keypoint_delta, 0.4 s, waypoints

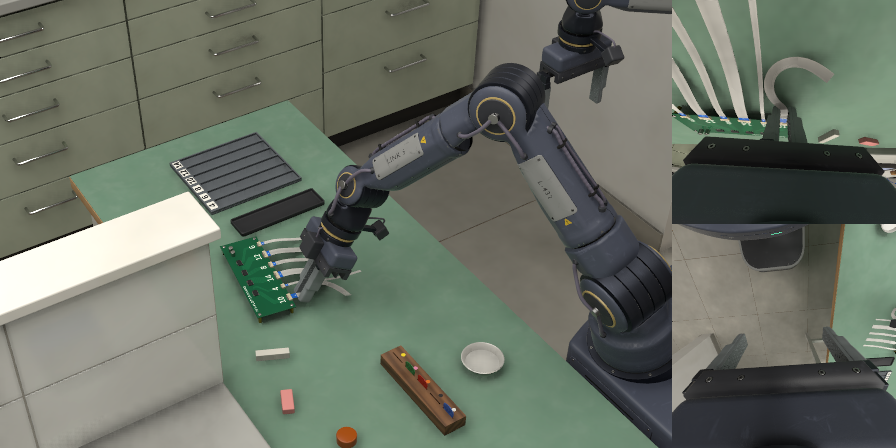R 384 1063 1571, 0 100 0, -85 0 -53, 110. L -65 1326 1397, -45 87 -19, 39 0 -92, 10. Camera 1347, 0 64 77, 100 1 0

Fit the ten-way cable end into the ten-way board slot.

R500500500500500499500500500 L502499501498501503501501495
